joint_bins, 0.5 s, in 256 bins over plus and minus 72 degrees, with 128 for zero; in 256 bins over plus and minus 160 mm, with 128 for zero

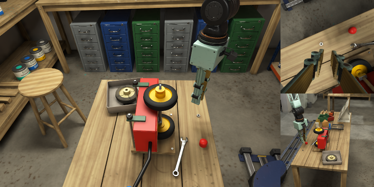R joints 17 36 128 19 15 -4, 619 -149 892, 6 7 -100, 52 85 9, 23. Torso joints 144. Base. Camera 764 428 1453, 11 -72 -69, -99 -9 -7

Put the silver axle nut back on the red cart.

126 135 130 104 119 119 34 128 128 128 128
